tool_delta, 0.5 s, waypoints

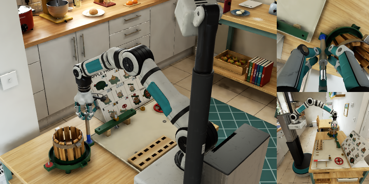R -258 1035 1478, 0 100 0, -96 0 -27, 25, tips 0 -21 147, 20 -6 147, 12 17 146, -12 17 147, -20 -6 147. Base. Camera 1251, 0 52 85, 100 0 0

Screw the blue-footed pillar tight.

R500500499500501381499i500499501m500500501r500499499l500500500 B500500500
